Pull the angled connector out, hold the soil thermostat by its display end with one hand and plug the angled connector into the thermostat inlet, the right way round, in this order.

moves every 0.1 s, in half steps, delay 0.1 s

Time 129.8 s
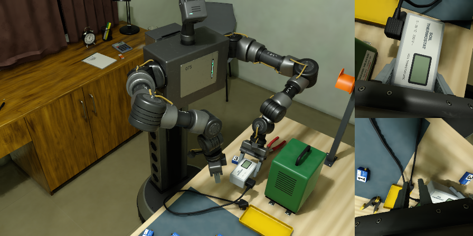C539 R539761478520598500499500600020e476661459 L574777502472588461421502561070e637690566

R499582507499522489500e493588481
R499580507499522489500e492590484 Le499494498
R498572505500518491500
R502558504499512494500
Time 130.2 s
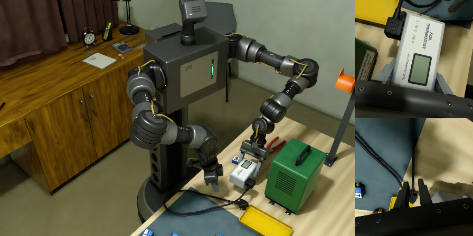C539 R539777479526597496514500599020e476677456 L574777502472588461421502561070e637690565

R504548503498508496500
R505538502
R504530500
R504524500
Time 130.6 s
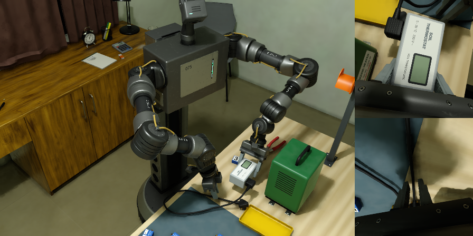C539 R540787479528596494520500598020e477686455 L574777502472588461421502561070e637689565

R503518501
R503510501
R502504499
hold
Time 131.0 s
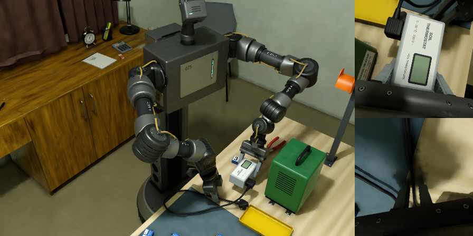C539 R541791479528596494520500598020e478689455 L574777502472588461421502561070e637689565

hold
R498500501500500500487
hold
hold
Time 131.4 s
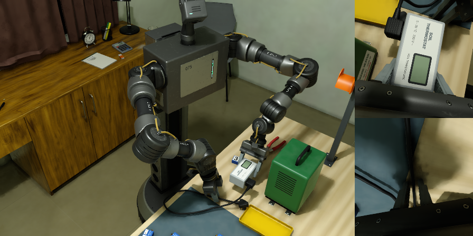C539 R541791479528596494520500598009e478690455 L574777502472588461421502561070e637689565

R501500502500500500497
hold
hold
R500498500
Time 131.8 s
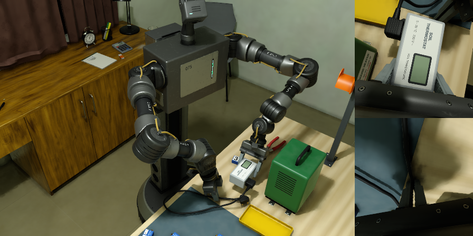C539 R541791479528596494520500598006e478690455 L574777502472588461421502561070e637689565

hold
hold
hold
R497498504500494500500
R496496506500490500500
